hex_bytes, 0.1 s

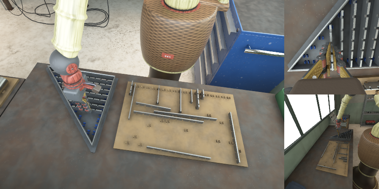R -215 658 371, 1 100 0, 17 0 99, 4. Camera 714, 3 83 56, 100 -4 0

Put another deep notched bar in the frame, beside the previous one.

8017F981F800800800FFF
